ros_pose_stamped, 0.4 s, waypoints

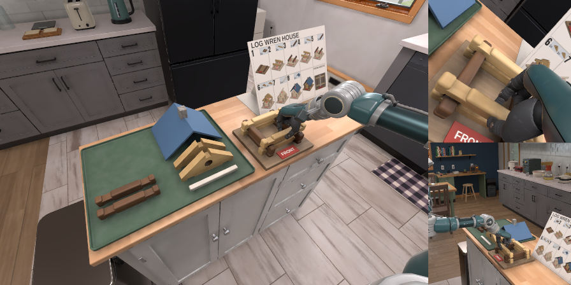R 510 -403 994, 2 1 -100, 98 18 2, 8, tips 15 31 124, 16 63 125, 7 45 62, -10 42 56, -22 41 51. Base. Head -18 46. Camera 128 -31 1450, 66 -21 -73, -31 -95 0
pose: {position: {x: 0.5101, y: -0.4033, z: 0.9943}, orientation: {x: 0.639, y: 0.769, z: 0.010, w: 0.006}}
gripper: {position: 0.0079}
thumb: {thumb_x: 0.0153, thumb_y: 0.0312, thumb_z: 0.1241}
index: {index_x: 0.0159, index_y: 0.0630, index_z: 0.1251}
middle: {middle_x: 0.0066, middle_y: 0.0453, middle_z: 0.0623}
ring: {ring_x: -0.0105, ring_y: 0.0424, ring_z: 0.0559}
little: {little_x: -0.0220, little_y: 0.0414, little_z: 0.0511}
base: {forward: 0.0000, left: 0.0000, turn_left: 0.000}
head: {pan: -0.314, tilt: 0.809}

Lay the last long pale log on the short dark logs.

pose: {position: {x: 0.5102, y: -0.4028, z: 0.9861}, orientation: {x: 0.639, y: 0.769, z: 0.010, w: 0.007}}
gripper: {position: 0.0000}
thumb: {thumb_x: 0.0165, thumb_y: 0.0446, thumb_z: 0.1202}
index: {index_x: 0.0177, index_y: 0.0501, index_z: 0.1211}
middle: {middle_x: 0.0066, middle_y: 0.0449, middle_z: 0.0627}
ring: {ring_x: -0.0107, ring_y: 0.0426, ring_z: 0.0556}
little: {little_x: -0.0214, little_y: 0.0409, little_z: 0.0515}
base: {forward: 0.0000, left: 0.0001, turn_left: 0.000}
head: {pan: -0.315, tilt: 0.809}
